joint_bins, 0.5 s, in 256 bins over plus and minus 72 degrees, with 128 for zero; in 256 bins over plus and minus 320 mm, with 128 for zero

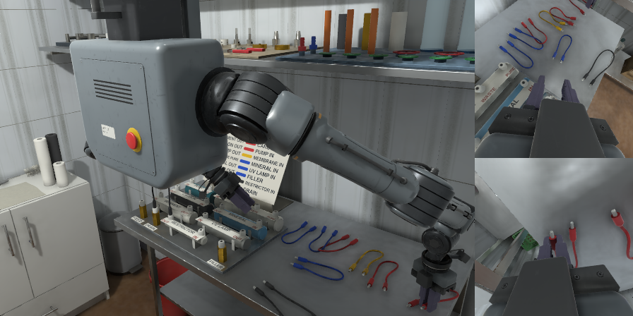R joints 44 49 -66 53 -62 -14 -75, 469 -485 876, 0 0 -100, 35 94 0, 12. L joints 13 49 -46 119 -39 -23 45, 380 73 1027, 31 -65 -69, -90 -43 0, 36. Torso joints 622. Base. Camera -458 -658 1615, 69 63 -35, 67 -74 -3

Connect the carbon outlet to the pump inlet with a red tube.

116 152 137 187 142 136 120 0 128 128 128 128 128 128 128 99 128 128 128 128
